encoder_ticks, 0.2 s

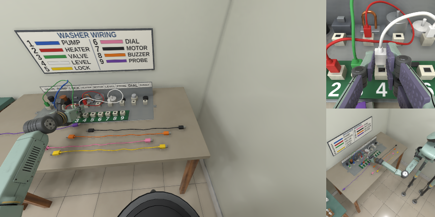R joints -96 76 82 92 94 36 11, 794 427 85, 89 0 -45, 0 -100 0, 17. Torso joints 601. Base. Head -5 42. Camera 239 -7 554, 74 -6 -67, -9 -100 0
955,2912,2979,3089,3118,2455,2177,17,601,0,0,2048,1992,2525

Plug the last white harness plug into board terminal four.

957,2913,2980,3090,3119,2457,2172,0,601,0,0,2048,1990,2525
